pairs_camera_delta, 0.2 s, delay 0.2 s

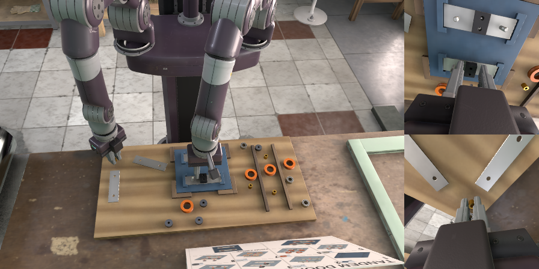R -278 73 1013, -3 62 79, -63 60 -49, 11. L 4 117 977, -2 62 79, 100 -6 8, 30. Base. Camera 899, 3 -62 -79

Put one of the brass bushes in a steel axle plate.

R: position x=+59 y=-29 z=-29 rotation rx=+1.0 ry=-7.0 rz=-7.7 grip=-11 | L: position x=+64 y=-6 z=-29 rotation rx=+0.7 ry=-11.1 rz=-14.1 grip=-2 | base forward=+0 left=+0 turn_left=+0.0
